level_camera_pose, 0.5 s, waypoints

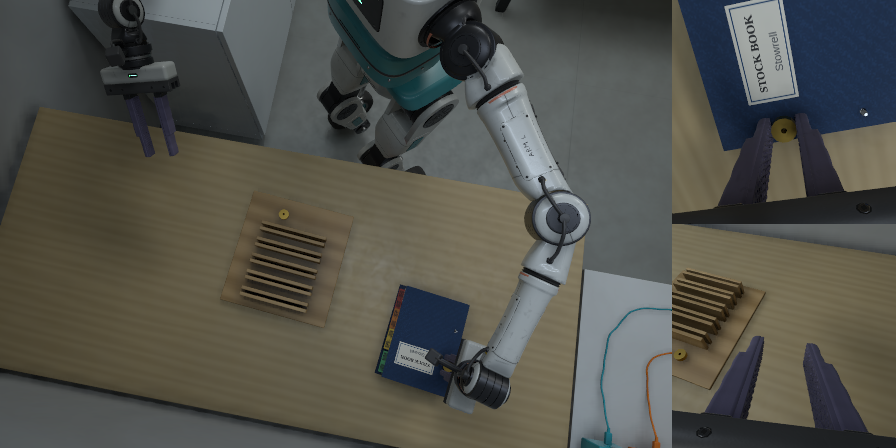R -360 880 324, 8 64 -77, -99 13 0, 41. L 252 1059 -124, 0 100 0, 34 0 94, 24. Base. Camera 1106, 0 98 19, 100 0 0
R410720331508564423401513500041 L563765219500600500534500594024 B500500500

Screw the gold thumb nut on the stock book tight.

L563765219500600500599500515000
